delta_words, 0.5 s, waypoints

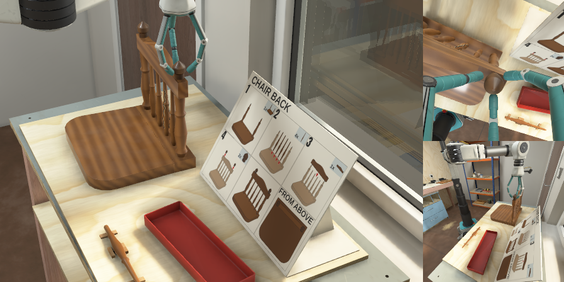R -78 720 1453, 0 100 0, 30 0 -95, 37, tips 0 -25 199, 22 13 199, -22 12 199. Base. Camera 1018, 0 54 84, 100 0 0

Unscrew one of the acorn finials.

R right 0 cw 9 close 2t500502500i499499500m501499500 B500500500
